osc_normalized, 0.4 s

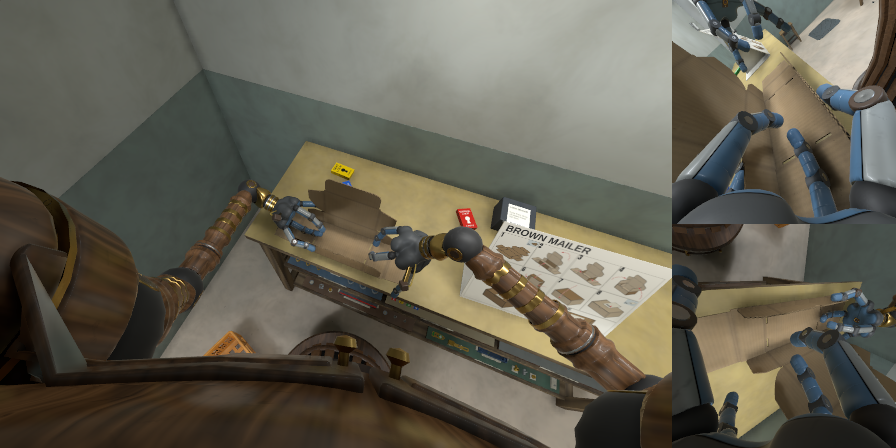R 460 -48 131, 16 57 -81, 77 44 46, 145, tips 0 -137 164, 26 0 181, 0 28 181, -129 0 168. L 532 173 55, -19 -93 -31, -98 18 6, 134, tips 0 74 182, 15 0 179, -3 -79 180, -20 0 180. Base. Camera 99 14 916, 48 11 -87, 22 -98 0

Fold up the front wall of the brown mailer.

[-0.003, -0.002, 0.001, 0.000, 0.000, 0.000, -0.44, 0.000, -0.009, -0.011, -0.015, 0.000, -0.010, 0.000, -0.026, -0.008, -0.008, 0.000, -0.008, 0.002, -0.003, -0.025, -0.007, -0.117, -0.008, -0.20, 0.000, 0.000, 0.000, 0.000, 0.000, 0.000, 0.020, 0.033, -0.008, 0.006, 0.000, -0.013, 0.000, 0.000, 0.000]
